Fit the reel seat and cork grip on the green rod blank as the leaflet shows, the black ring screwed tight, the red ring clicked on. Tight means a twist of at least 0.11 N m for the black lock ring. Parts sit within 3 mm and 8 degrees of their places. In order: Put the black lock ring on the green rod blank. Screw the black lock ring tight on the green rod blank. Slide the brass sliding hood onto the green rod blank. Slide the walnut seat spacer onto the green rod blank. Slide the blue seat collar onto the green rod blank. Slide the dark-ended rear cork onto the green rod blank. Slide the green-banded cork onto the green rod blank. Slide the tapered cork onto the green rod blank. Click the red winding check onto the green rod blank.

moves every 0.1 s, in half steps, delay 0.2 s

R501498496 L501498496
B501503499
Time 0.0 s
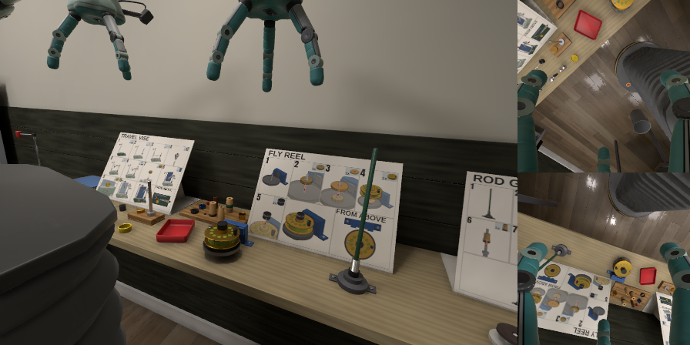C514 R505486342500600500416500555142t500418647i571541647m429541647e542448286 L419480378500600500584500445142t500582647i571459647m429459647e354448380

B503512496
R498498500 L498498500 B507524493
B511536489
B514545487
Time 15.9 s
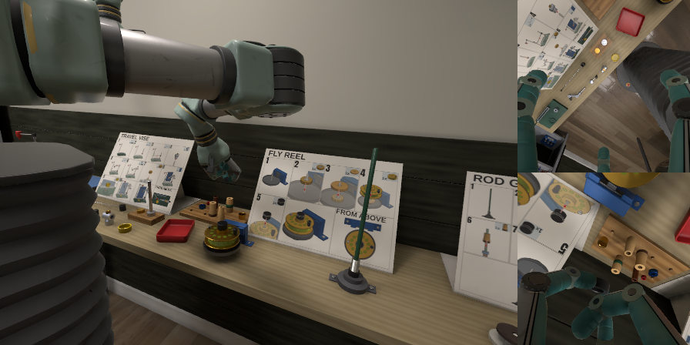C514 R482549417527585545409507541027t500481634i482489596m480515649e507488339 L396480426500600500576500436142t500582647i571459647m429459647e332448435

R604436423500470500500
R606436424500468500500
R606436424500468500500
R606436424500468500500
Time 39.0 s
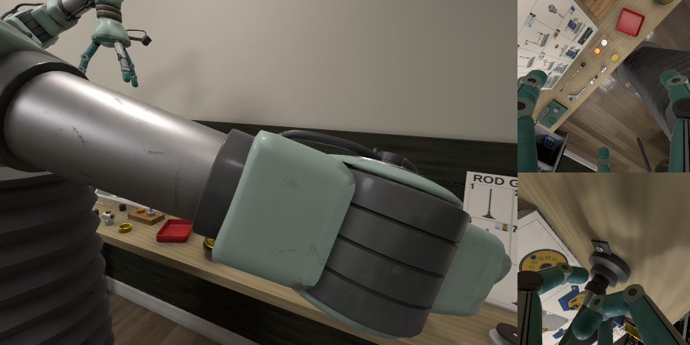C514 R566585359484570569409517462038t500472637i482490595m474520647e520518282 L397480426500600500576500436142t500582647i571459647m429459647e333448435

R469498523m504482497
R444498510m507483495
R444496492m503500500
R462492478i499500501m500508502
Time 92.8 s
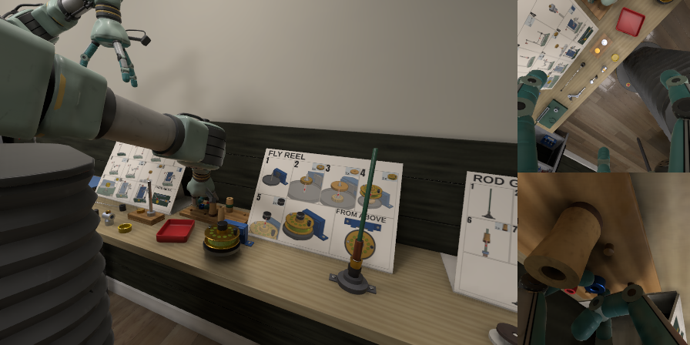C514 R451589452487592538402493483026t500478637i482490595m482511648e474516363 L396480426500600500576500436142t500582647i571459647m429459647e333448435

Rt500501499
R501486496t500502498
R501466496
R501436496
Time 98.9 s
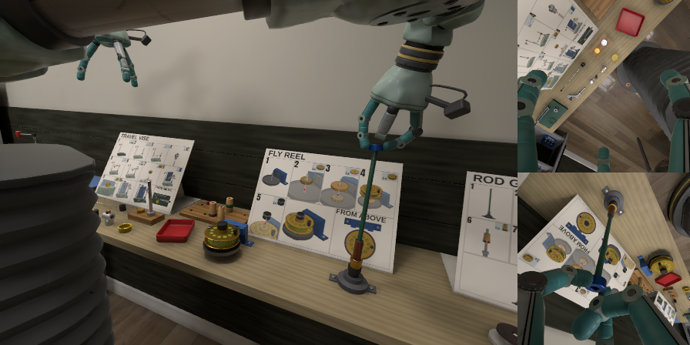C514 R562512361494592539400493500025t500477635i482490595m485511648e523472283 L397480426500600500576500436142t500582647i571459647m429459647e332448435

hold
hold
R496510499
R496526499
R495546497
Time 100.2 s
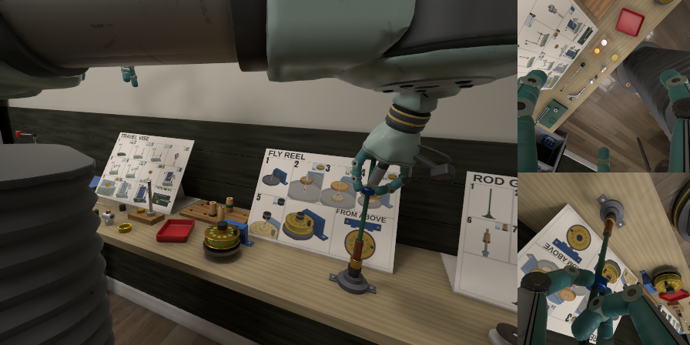C514 R562537361494592540400494500025t500479637i482490595m484512648e524483279 L397480425500600500576500436142t500582647i571459647m429459647e332448435

R494604500
R494582500
R494558500
R494536500
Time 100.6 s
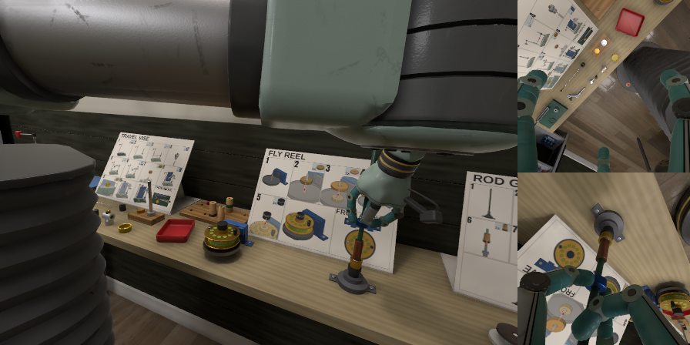C514 R562556361494592539400494500025t500479637i482490595m484512648e524491280 L397480425500600500576500436142t500582647i571459647m429459647e332448435

R494524500
hold
hold
hold
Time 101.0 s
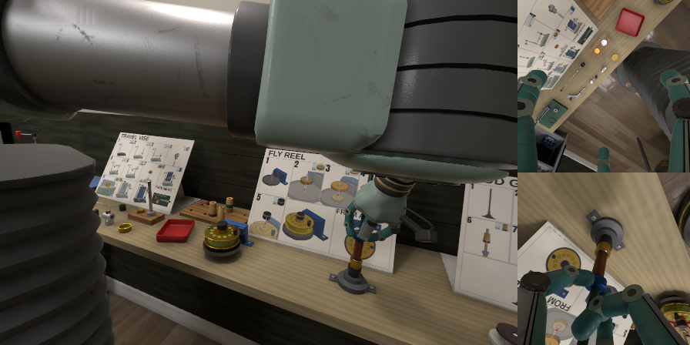C514 R562563361494592540400494500025t500479637i482490595m484512648e524496280 L397480425500600500576500436142t500582647i571459647m429459647e332448435

hold
Rt500492502m496501499
Rt500494500m495500499
Rm495499499
Rt500495499m496501499
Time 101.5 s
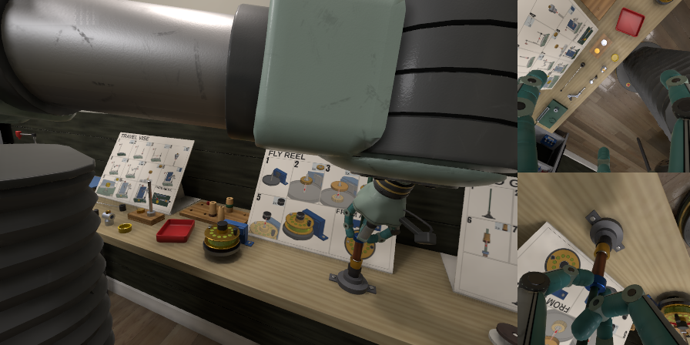C514 R561563361494592540400494500027t500476637i482490595m483511648e524496280 L397480425500600500576500436142t500582647i571459647m429459647e332448435

Rt500496501i500500501m496502500
Rt500497501i501500501m496504500
Rt500500501m496504500
hold
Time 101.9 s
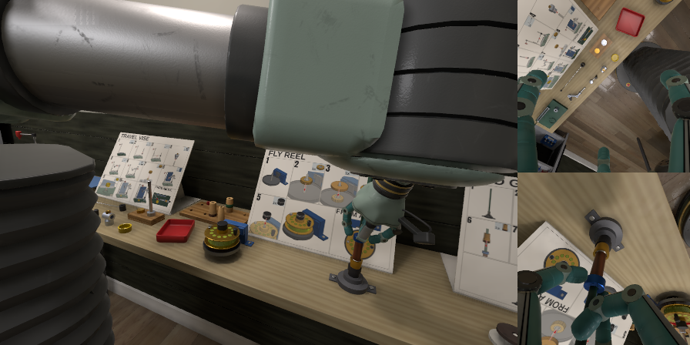C514 R561563361494592539400494500035t500470637i482490595m478512647e524496281 L397480425500600500576500436142t500582647i571459647m429459647e332448435

R498498500
hold
Ri499500499
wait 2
R486490484
R471484466
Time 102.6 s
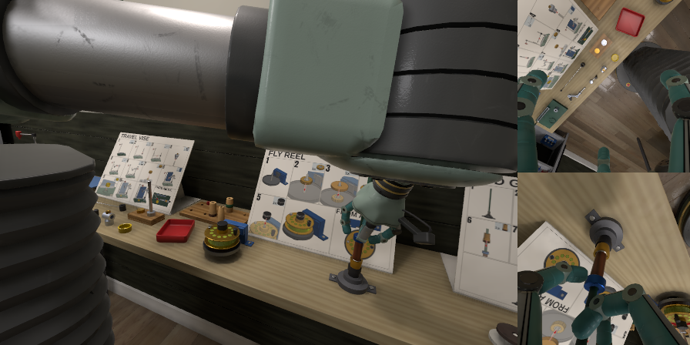C514 R561563361494592539400494500037t500470638i482490595m474516647e524496281 L397480425500600500576500436142t500582647i571459647m429459647e332448435

R448476452
R427474455502496500500
R408478495504492501500
R400484545506490500500
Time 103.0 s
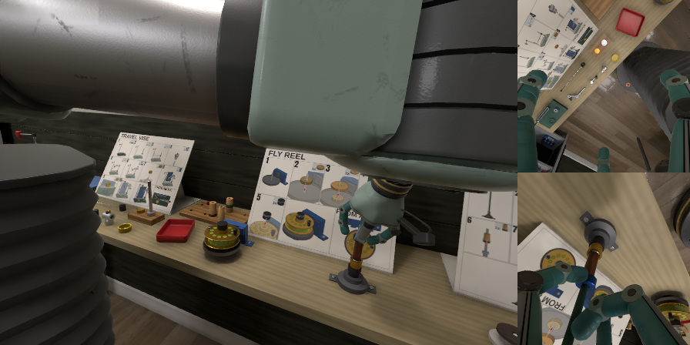C514 R558562357494592539400494500038t500470638i482490595m474516647e524495274 L397480426500600500576500436142t500582647i571459647m429459647e332448435

R394490583506488500500m500499500
R392494599506486500500e509500562
R393496603506486500500
R391494602508486502500
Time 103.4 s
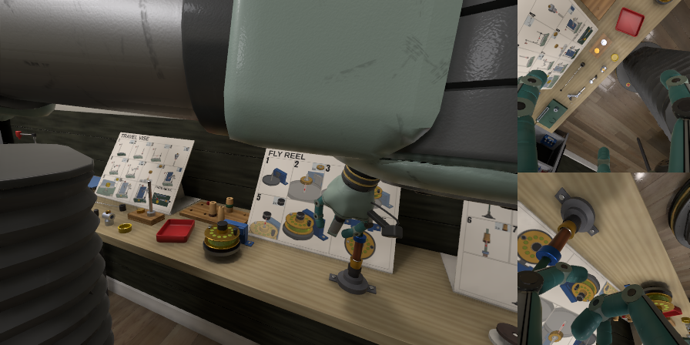C514 R545559358493591541400494496038t500470638i482490595m474516647e523494270 L397480425500600500576500436142t500582647i571459647m429459647e332448435

R392494601508486502500
R392494601508486500500
R394494601508486500500
R393494603508486500500
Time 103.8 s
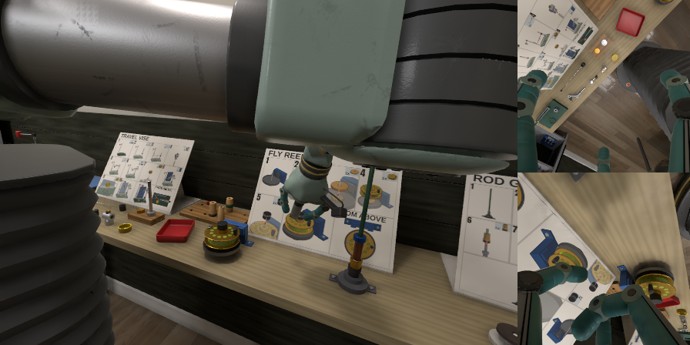C514 R526559378489589544401494487037t500470638i482490595m474515647e524495282 L397480426500600500576500436142t500582647i571459647m429459647e333448435

R393494603508488500500
R394496601508488500500e481510607
R394496601508486500500e476506610
R394494601508486500500e470508612
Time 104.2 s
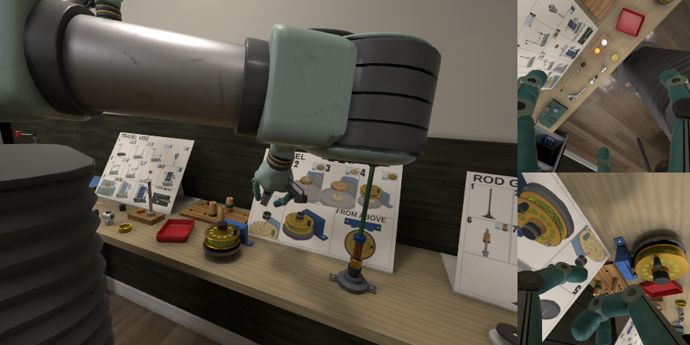C514 R508558395486587547402495479037t500470638i482490595m474515647e523497298 L397480426500600500576500436142t500582647i571459647m429459647e332448435

R394496601506486500500e463510612
R394494601508488500500
R394494601508488500500
R394496599508488500500
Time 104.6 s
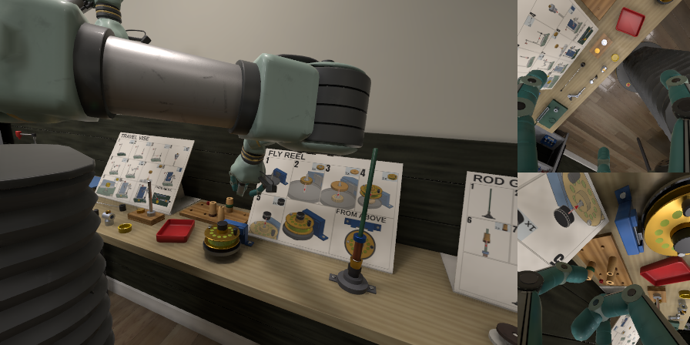C514 R491558412482585549404496472037t500470638i482490595m474515647e519498315 L397480426500600500576500436142t500582647i571459647m429459647e332448435

R400506594508486500500
R408518586506488500500
R435532562
R460540535504496499500
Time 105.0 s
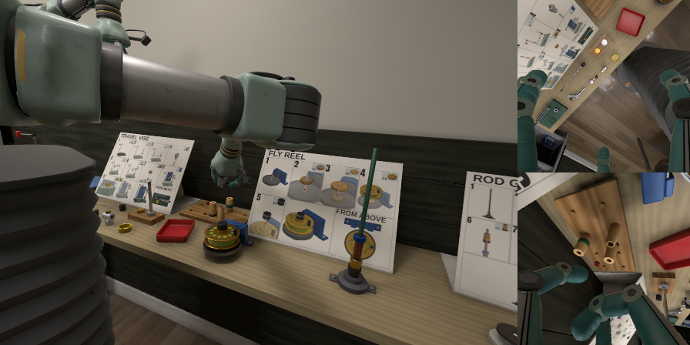C514 R474558429478583551407497464037t500470638i482490595m474515647e511500333 L396480426500600500576500436142t500582647i571459647m429459647e332448435

R484532513
hold
hold
hold
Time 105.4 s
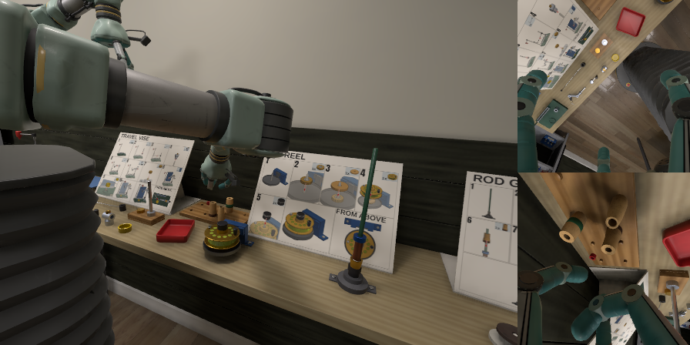C514 R465564438477582552408498461037t500470638i482490595m474515647e504505341 L396480426500600500577500436142t500582647i571459647m429459647e332448435

hold
hold
hold
R501498494
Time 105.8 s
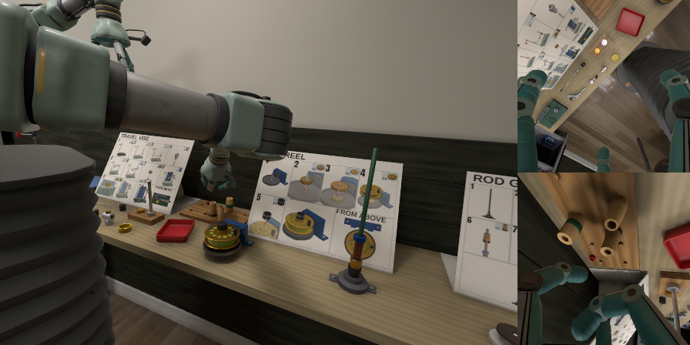C514 R465565438477582552408498461037t500470638i482490595m474515647e504506342 L396480426500600500576500436142t500582647i571459647m429459647e332448435

hold
hold
R501496496
hold
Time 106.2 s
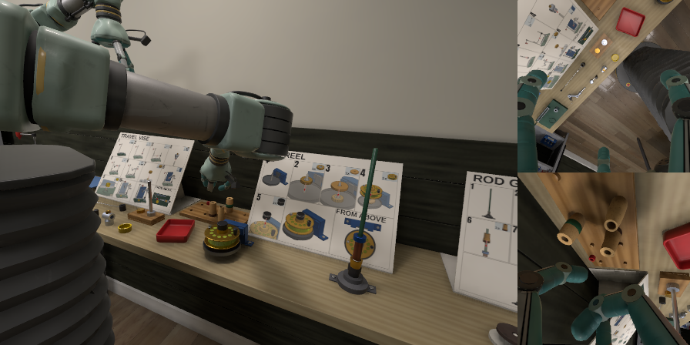C514 R465565437477582552408498461037t500470638i482490595m474515647e504506341 L396480426500600500577500436142t500582647i571459647m429459647e332448435

hold
R499512496
R499530496
R497552495
R497562497
R499566498
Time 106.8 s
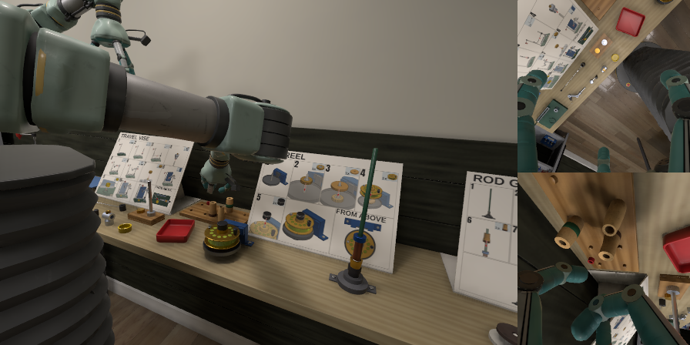C514 R466568437477582552408499461037t500470638i482490595m474515647e504507341 L396480426500600500576500436142t500582647i571459647m429459647e332448435

R499564496
R501552496
R499540496
R500522498
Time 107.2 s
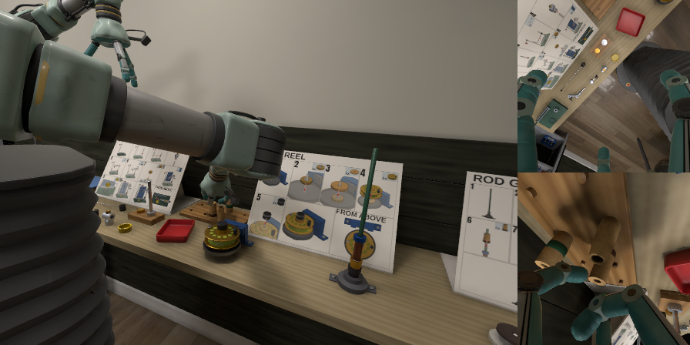C514 R465579437476582552408498461037t500470638i482490595m474515647e502514341 L396480426500600500576500436142t500582647i571459647m429459647e332448435

hold
hold
R499498496
hold
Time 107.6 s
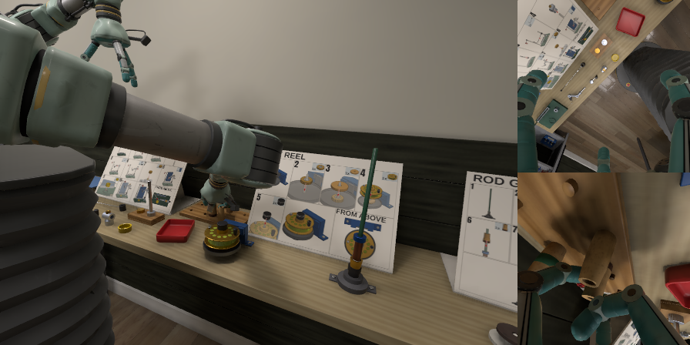C514 R465583437477582552408498461037t500470638i482490595m474515647e500518341 L396480426500600500576500436142t500582647i571459647m429459647e332448435

hold
Rt500508498m504498501
hold
Rt500507499
Rm504498501
Rm504498500
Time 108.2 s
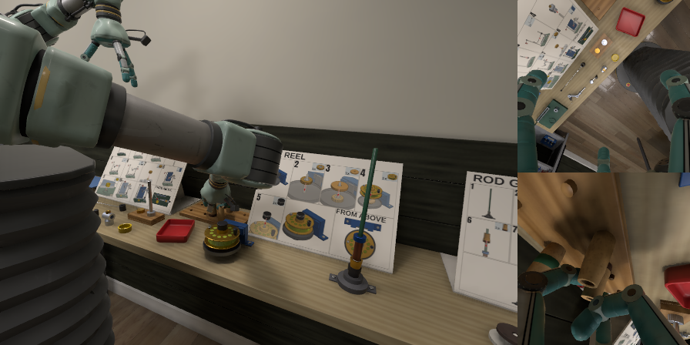C514 R465583437477582552408498461031t500477637i482490595m477513648e501518341 L396480426500600500576500436142t500582647i571459647m429459647e332448435

Rm504498500
Rm505497499
Rm505497499
Rm505497499
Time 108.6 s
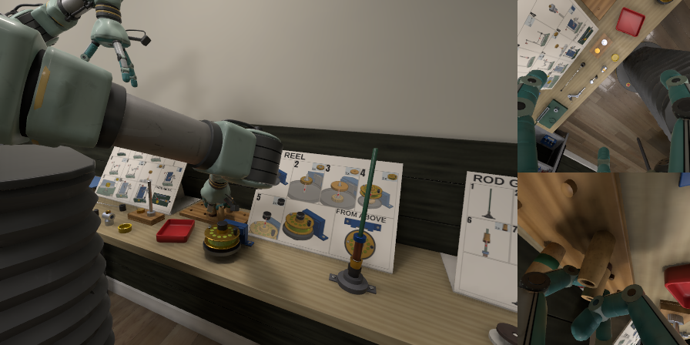C514 R465583437477582552408498461027t500479637i482490595m481511648e501518341 L396480426500600500576500436142t500582647i571459647m429459647e332448435

Rm505497499
Rt500500498m504496499
Rt500499499m504496499
Rm504495499
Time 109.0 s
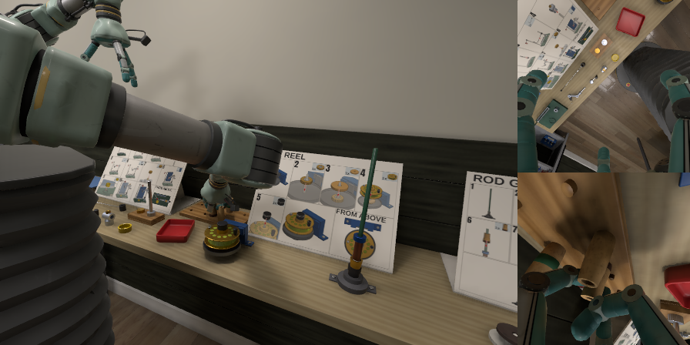C514 R465583437477582552408498461024t500478637i482490595m485510648e501518341 L396480426500600500576500436142t500582647i571459647m429459647e332448435

Rt500501498m505494498
R499486498t500503498m506494497
R500468498
R500440498e509460506
